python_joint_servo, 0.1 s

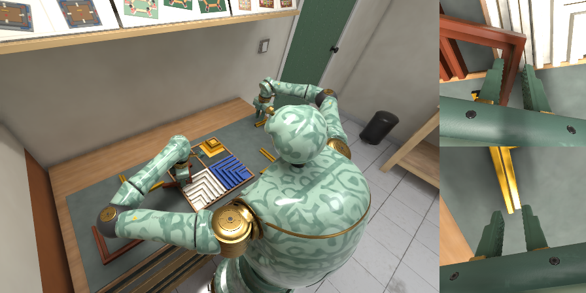R joints 121 55 -116 82 -107 98 -96, 562 -390 72, 0 0 -100, -100 -1 0, 24. L joints 92 52 -77 124 130 -121 2, 425 210 63, 0 0 -100, -93 37 0, 24. Torso joints 244. Base. Camera -29 414 773, 53 -46 -71, -60 -80 7
right.servo_j([2.118, 0.953, -2.031, 1.434, -1.870, 1.707, -1.681])
right.gripper.move(0.024)
left.servo_j([1.611, 0.910, -1.339, 2.173, 2.267, -2.120, 0.026])
left.gripper.move(0.024)
torso.move(0.244)
base.move(0.000, 0.000, 0.000)

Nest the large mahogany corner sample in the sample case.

left.servo_j([1.609, 0.909, -1.339, 2.171, 2.266, -2.120, 0.025])
left.gripper.move(0.000)
